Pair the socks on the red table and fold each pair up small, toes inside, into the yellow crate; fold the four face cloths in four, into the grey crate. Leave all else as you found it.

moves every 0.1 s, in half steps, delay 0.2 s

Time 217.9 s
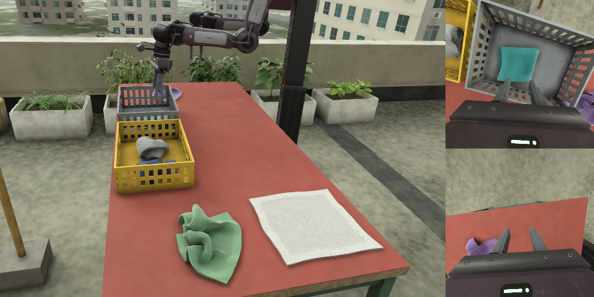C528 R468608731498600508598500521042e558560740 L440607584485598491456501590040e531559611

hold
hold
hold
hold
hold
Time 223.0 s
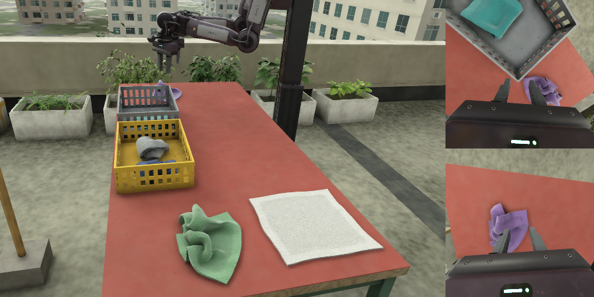C528 R442608699499600503590500543042e529557725 L442600629495600503419494559040e533560617

L522488544497484497500e498500509
L518490535497488497500e498498509
L516492527497490497500e496498509
L510492518498492499500
L507496511500496500500
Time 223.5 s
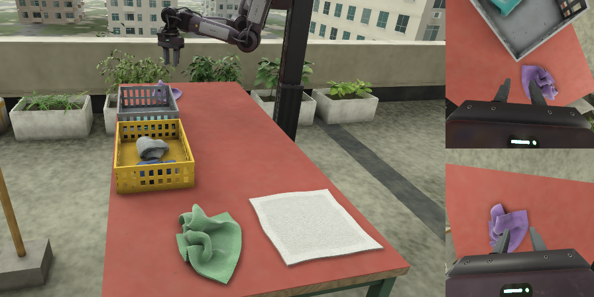C528 R442608699499600503590500543042e529557725 L447597643500600501411499545040e534559620

hold
L504498501
hold
hold
hold
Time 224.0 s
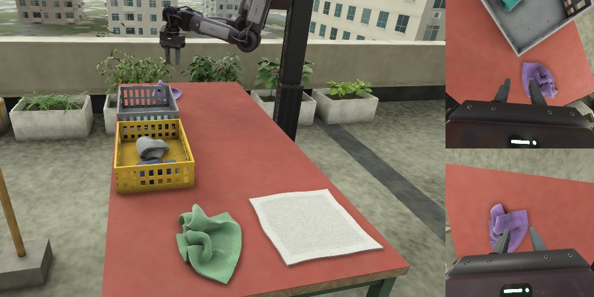C528 R442608699499600503590500543042e529557725 L449596645500600500409500542040e534559620

R502506500e498506499 L502506500e495506503
R502520500e498520499 L502520500e495520503
R502534500e498534499 L502534500e495534503
R502544501e498540499 L500544500e497540503
R502550501e498540499 L502550501e496540501
R502546500e496538499 L502546501e498540500
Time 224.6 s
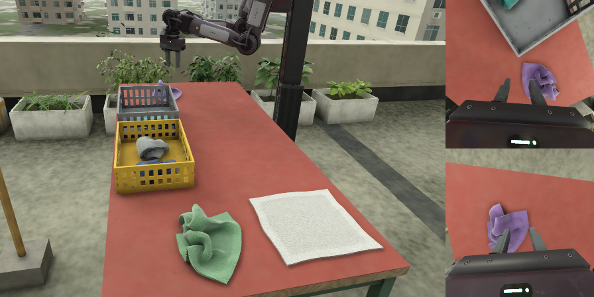C528 R442613699499600503590500543042e529562724 L449600645500600500409500542040e534564620

R502538500e496538499 L502538500e496540501
R502536500e496540499 L502538500e494540501
R502538501e496540499 L502538500e494540501
R502538501e496540499 L502536500e494540501
R502528500e496540499 L502528500e494540501
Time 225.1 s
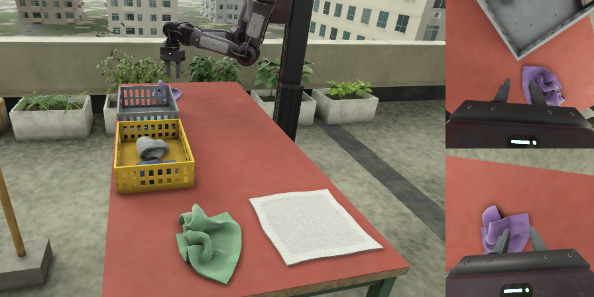C528 R442626699499600503590500543042e529573724 L449613645500600500409500542040e534575620

R502514500e496526499 L502514500e494526501
hold
L502498501
hold
hold
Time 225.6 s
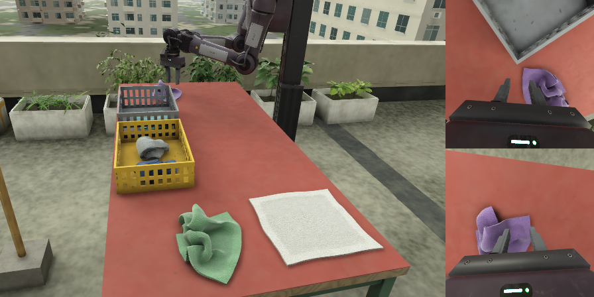C528 R442632699499600503590500543042e529581724 L449619645500600500409500542040e534583620

R500522502498496500500
R499544502496494501500 L502500500
R500552502498496499500
R500546500
R502528500
